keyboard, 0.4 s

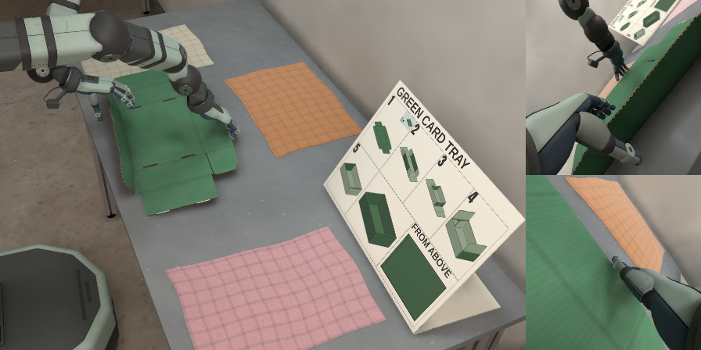R -106 972 1185, -19 98 -8, 91 21 36, 0, tips 54 80 67, 20 68 88, 4 70 93, -11 66 89. L -352 934 1237, 35 93 3, -92 35 -18, 76, tips 13 6 104, 18 -83 106, 3 -82 106, -11 -83 103. Base. Camera 982, 1 68 73, 100 -2 0

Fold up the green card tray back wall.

L> a9 r36 s3 i1 e3 j4 z4 index 0 -5 -2 middle 0 -3 -1 ring 0 -3 -1
